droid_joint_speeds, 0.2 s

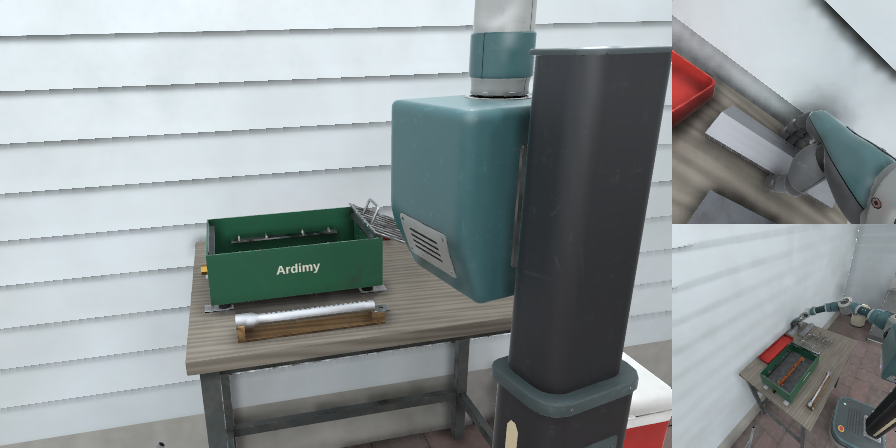R joints 85 40 -118 45 103 -29 17, 737 -367 795, 1 7 -100, 99 -15 0, 56, tips 15 10 125, 21 82 126, 4 80 125, -12 81 121, -27 78 109. Torso joints 645. Base. Camera -483 444 1284, 87 -37 -32, -40 -92 -3

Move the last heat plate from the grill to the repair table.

[0.00, 0.00, 0.00, 0.00, 0.00, 0.00, 0.00, 0.33, 0.000, -0.020, -0.001, 0.000, 0.018, 0.000, 0.000, 0.019, 0.000, 0.000, 0.018, 0.000, 0.000, 0.034, 0.000, 0.000, 0.000, 0.000, 0.00]
